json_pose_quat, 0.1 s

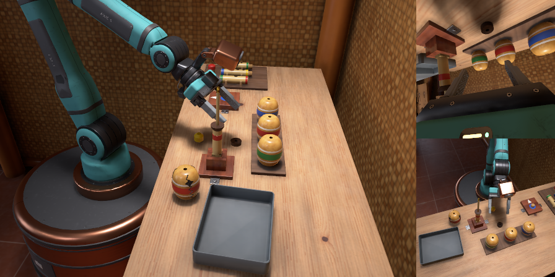R 461 -291 112, 65 -48 -59, 59 81 -1, 82. Camera 281 -1140 616, 12 82 -56, 99 -15 0
{"arm": {"position": [0.461, -0.291, 0.112], "rotation": [0.428, 0.274, 0.849, -0.143], "gripper": 0.082}}

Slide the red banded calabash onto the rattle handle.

{"arm": {"position": [0.521, -0.273, 0.114], "rotation": [0.433, 0.236, 0.862, -0.119]}}
